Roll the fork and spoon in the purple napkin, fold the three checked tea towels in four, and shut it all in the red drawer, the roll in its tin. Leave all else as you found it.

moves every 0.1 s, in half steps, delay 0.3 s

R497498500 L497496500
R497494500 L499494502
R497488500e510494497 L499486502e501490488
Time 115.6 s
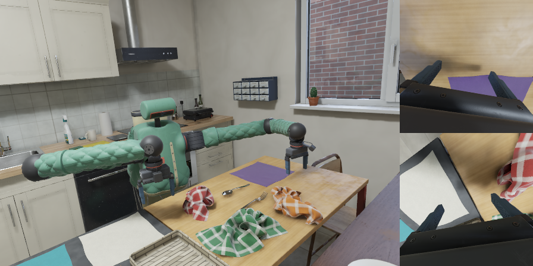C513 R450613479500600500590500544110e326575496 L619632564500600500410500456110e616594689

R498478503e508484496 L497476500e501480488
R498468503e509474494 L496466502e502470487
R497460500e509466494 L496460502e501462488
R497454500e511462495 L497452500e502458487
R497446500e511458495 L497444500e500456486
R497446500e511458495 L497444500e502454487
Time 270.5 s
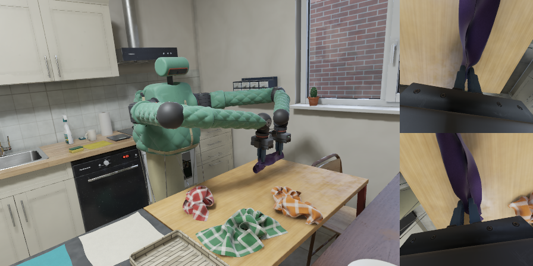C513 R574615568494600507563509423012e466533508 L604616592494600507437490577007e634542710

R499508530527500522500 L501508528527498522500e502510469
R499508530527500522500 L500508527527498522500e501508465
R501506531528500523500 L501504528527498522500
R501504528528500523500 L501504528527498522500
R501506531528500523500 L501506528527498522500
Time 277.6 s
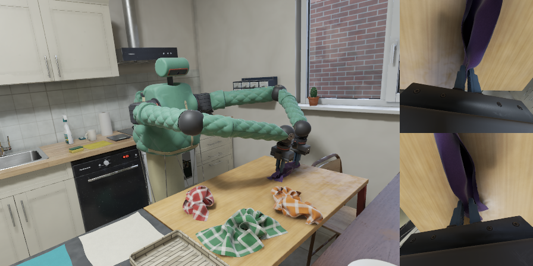C513 R597631567488598515562519424012e486544520 L627632590488598514438481576007e634538704

hold
L498496501500498497500
hold
L498498501500500500505
L499498498
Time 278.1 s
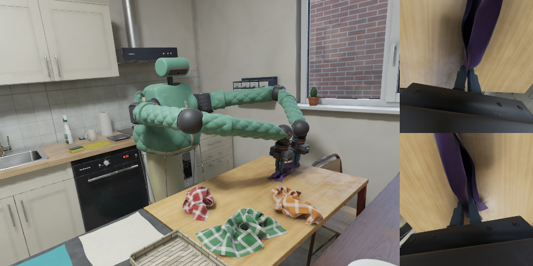C513 R596631567492599511562514423012e485543519 L627632590491599511437486577007e634538705

L500498497500500497517
L500496497
L499496498
L499492498
L497486500500500500503
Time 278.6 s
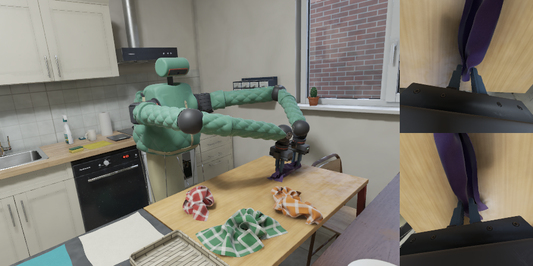C513 R596631567491599511562514423012e485543519 L627633590491599511437486577024e634538705

L497482500
L498482501
L498484501
L497484500500500500503
L497484500
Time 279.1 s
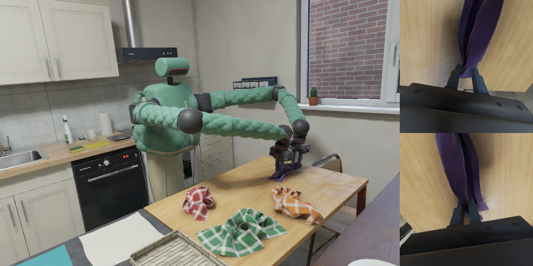C513 R596631567491599511562514423012e485543519 L627631590492599511437486577027e634538705

L497482500
L497486500
hold
hold
hold
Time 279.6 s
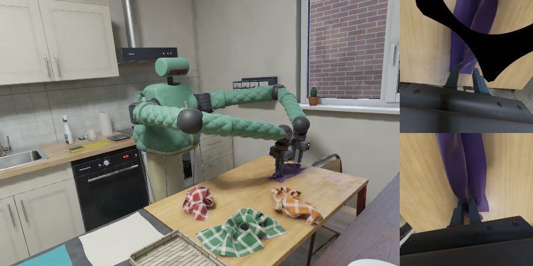C513 R596631567491599511562514423012e485543519 L627627590492599511437486577030e634536706

hold
L496498501497500503505
L492498499491498505511
L490500498488498508500
L487500498486500512517
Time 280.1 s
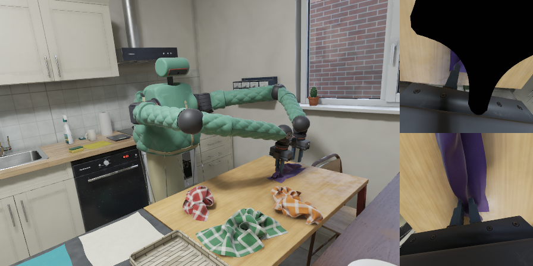C513 R596631567491599511562514423012e485543519 L627626589492599511437486577030e634536706

L485502495483500515500e500516516
L483502496479498516512
L482500497478498517500
L482502497478500517500
L486506496485500510500
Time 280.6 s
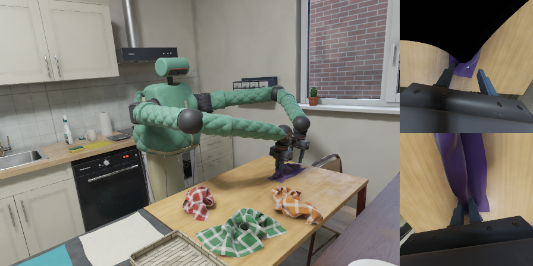C513 R596631567491599511562514423012e485543519 L625627589483598500438489578052e634539712

L489512496
L492512497
R497496500 L493512498
L494512500
L494514500
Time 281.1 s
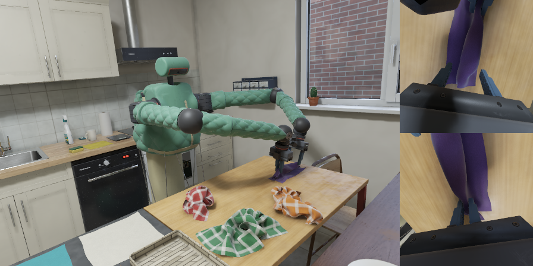C513 R596632567491599511562514423012e485543519 L622630588472595486438494578064e634544718

L494514500
L493512498
L493510498
L494508500
L494504500e501506480
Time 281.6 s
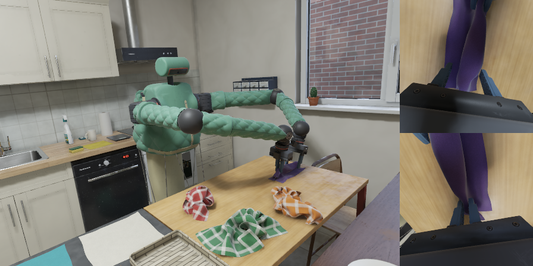C513 R596632567491599511562514423012e485543519 L621634587472595486438493578064e634546717

Re515510508 L496502498e503502482
hold
hold
hold
hold
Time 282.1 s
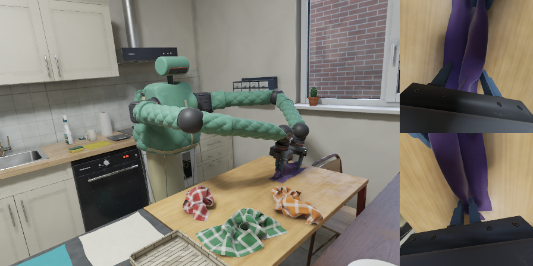C513 R596631567491599511562514423012e485542519 L620637587472595486438493578064e634546716

hold
L496498501500500500490
L496498501500502500480
hold
hold
L497496500500500500489
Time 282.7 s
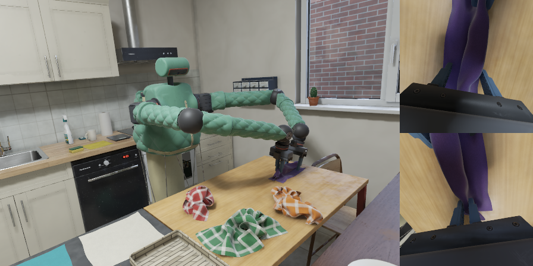C513 R596632567491599511562514423012e485542519 L620637587472595486438493578064e634546716

hold
L497496500500500500490
hold
hold
hold
